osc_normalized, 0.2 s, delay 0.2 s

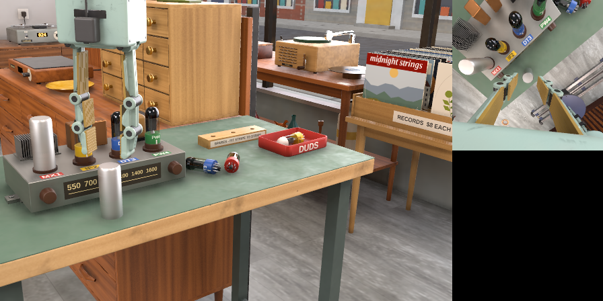R 861 -43 139, 1 1 -100, -76 -65 -1, 58. Camera 88 278 393, 76 -56 -31, -59 -81 2

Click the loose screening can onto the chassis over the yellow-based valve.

[0.000, 0.000, -0.002, -0.012, -0.008, 0.002, 0.34]
